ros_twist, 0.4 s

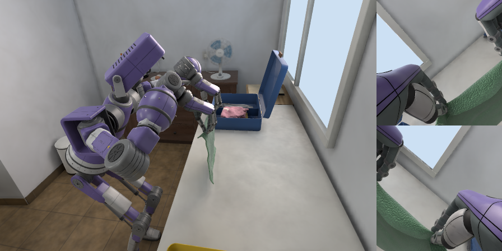R 506 -97 270, 11 0 -99, 98 16 11, 0, tips 15 37 125, 21 52 126, 2 50 125, -12 47 121. L 505 70 270, 11 0 -99, -99 12 -11, 0, tips 19 -43 123, 21 -56 126, 4 -49 123, -12 -48 122. Base. Camera 631 -801 690, -24 84 -49, 97 23 -7

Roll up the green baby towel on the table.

right_twist: {linear: {x: 0.000, y: 0.000, z: 0.000}, angular: {x: 0.00, y: 0.00, z: 0.00}}
right_gripper: {position: 0.000}
right_thumb: {thumb_x: 0.000, thumb_y: 0.000, thumb_z: 0.000}
right_index: {index_x: 0.000, index_y: 0.000, index_z: 0.000}
right_middle: {middle_x: 0.000, middle_y: 0.000, middle_z: 0.000}
right_ring: {ring_x: 0.000, ring_y: 0.000, ring_z: 0.000}
left_twist: {linear: {x: 0.000, y: 0.000, z: 0.000}, angular: {x: 0.00, y: 0.00, z: 0.00}}
left_gripper: {position: 0.000}
left_thumb: {thumb_x: 0.000, thumb_y: 0.000, thumb_z: 0.000}
left_index: {index_x: 0.000, index_y: 0.000, index_z: 0.000}
left_middle: {middle_x: 0.000, middle_y: 0.000, middle_z: 0.000}
left_ring: {ring_x: 0.000, ring_y: 0.000, ring_z: 0.000}
cmd_vel: {linear: {x: 0.000, y: 0.000}, angular: {z: 0.000}}
